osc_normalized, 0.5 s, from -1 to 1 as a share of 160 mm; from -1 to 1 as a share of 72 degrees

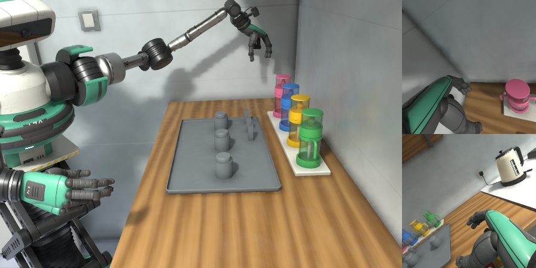R 494 -33 151, -3 94 -34, 100 3 0, 69, tips 15 5 124, 23 89 125, 6 89 125, -10 40 66, -21 39 60. L 328 838 235, 13 -2 -99, -22 -97 -1, 69, tips 15 -5 125, 23 -89 126, 6 -89 125, -10 -41 66, -21 -39 59. Base. Camera 1083 -320 516, -63 66 -41, 74 67 -5

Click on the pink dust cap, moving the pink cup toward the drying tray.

[0.000, 0.000, 0.000, 0.000, 0.000, 0.000, -0.45, 0.000, 0.000, 0.000, 0.000, 0.000, 0.000, 0.000, 0.000, 0.000, 0.000, 0.000, 0.000, 0.000, 0.000, 0.000, -0.006, 0.003, 0.001, 0.000, 0.000, 0.000, -0.45, 0.000, 0.000, 0.000, 0.000, 0.000, 0.000, 0.000, 0.000, 0.000, 0.000, 0.000, 0.000, 0.000, 0.000, 0.000, 0.000, 0.000, 0.000]
